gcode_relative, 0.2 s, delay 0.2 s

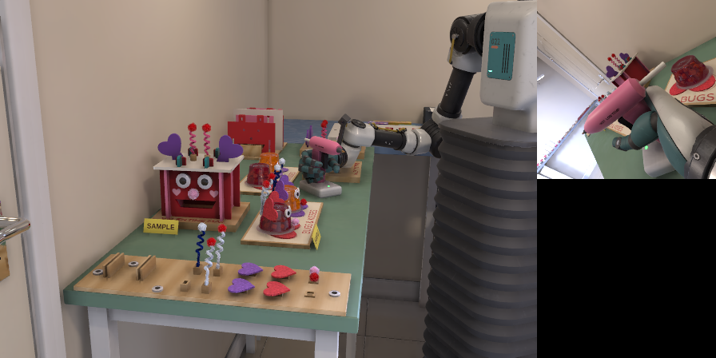R 475 -138 80, 25 96 -7, 97 -25 7, 27, tips 14 6 125, 21 46 111, 5 49 110, -9 34 88, -19 36 93. Base. Camera 1045 1137 434, -31 -91 -27, -95 32 0

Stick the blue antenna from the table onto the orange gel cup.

G91 G1 X-11.3 Y-41.2 Z6.9 A0.0 B0.0 C0.0 S85.4
M100 (thumb) -0.8 7.3 2.3
M100 (index) -1.0 10.7 1.0
M100 (middle) -0.3 7.6 1.4
M100 (ring) 1.0 1.6 0.3
